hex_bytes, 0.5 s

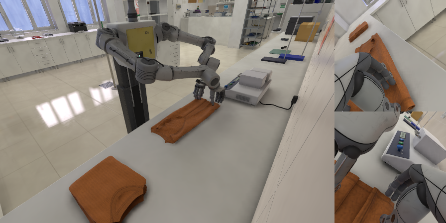R 291 528 895, 2 100 2, 72 -3 69, 37, tips 14 24 134, 24 78 135, 6 77 135, -11 78 131. L 203 532 991, -2 100 -2, 70 3 71, 37, tips 14 -24 134, 25 -77 135, 6 -78 135, -11 -78 132. Base. Camera 571, -2 55 83, 100 4 0

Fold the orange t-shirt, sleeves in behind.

7FE8248FB80280D7B7A4780080080080080080080080080080080080080280A8CE800800800A40800800800800800800800800800800800800800800800
